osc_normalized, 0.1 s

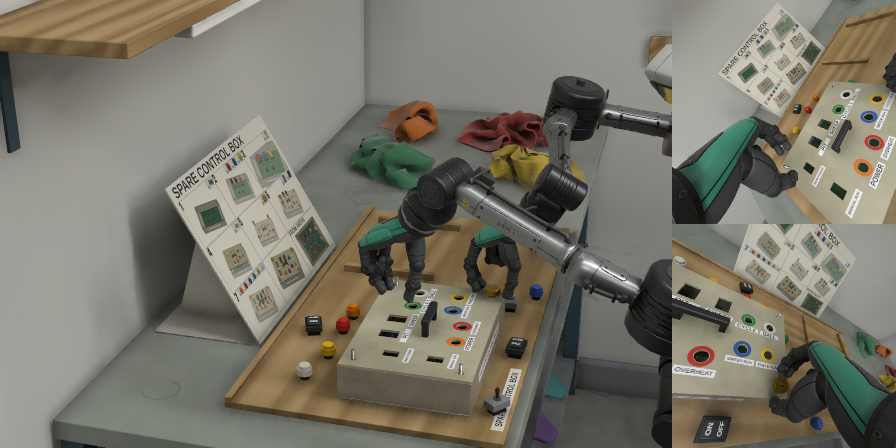R 439 130 91, 0 0 -100, 93 -37 0, 37, tips 15 21 125, 24 73 126, 6 73 126, -10 40 66, -22 39 60. L 540 360 183, 0 0 -100, -88 48 0, 30, tips 15 -24 124, 23 -69 126, 7 -69 125, -10 -40 66, -22 -39 59. Base. Camera 162 1782 898, 29 -88 -38, -95 -31 -2

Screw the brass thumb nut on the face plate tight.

[-0.003, -0.001, 0.002, -0.001, 0.000, 0.303, 0.22, 0.000, 0.000, 0.000, 0.000, 0.000, 0.000, 0.000, 0.000, 0.000, 0.000, 0.000, 0.000, 0.000, 0.000, 0.000, 0.000, 0.000, 0.000, 0.000, 0.000, 0.000, 0.37, 0.000, 0.000, 0.000, 0.000, 0.000, 0.000, 0.000, 0.000, 0.000, 0.000, 0.000, 0.000, 0.000, 0.000, 0.000, 0.000, 0.000, 0.000]
